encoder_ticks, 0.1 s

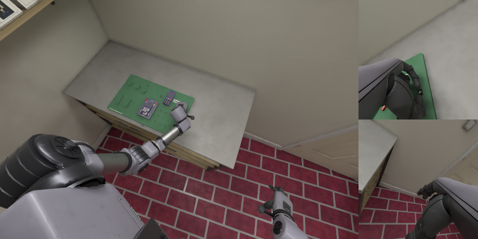R joints -9 36 105 -151 56 -170, 428 -319 131, 0 0 -100, 100 0 0, 96, tips 15 -12 123, 26 105 124, 5 106 125, -16 106 122, -40 102 103. L joints 9 -2 65 -28 -45 51, 520 305 8, 3 -4 -100, -82 -57 0, 6, tips 15 -31 109, 22 -61 110, 5 -43 74, -11 -40 66, -27 -38 59. Torso joints 621. Base. Head 45 68. Camera 201 40 889, 27 27 -92, 70 -71 0
1942,2455,3241,330,2690,119,96,15,-12,123,26,105,124,5,106,125,-16,106,122,-40,102,103,2149,2031,2792,1727,1538,2623,6,15,-31,109,22,-61,110,5,-43,74,-11,-40,66,-27,-38,59,621,0,0,2048,2554,2818

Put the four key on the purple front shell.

1942,2455,3241,330,2690,119,96,15,-12,123,26,105,124,5,106,125,-16,106,122,-40,102,103,2147,2030,2794,1727,1539,2624,6,15,-32,108,22,-60,110,5,-43,74,-11,-40,66,-27,-38,59,621,0,0,2048,2554,2818
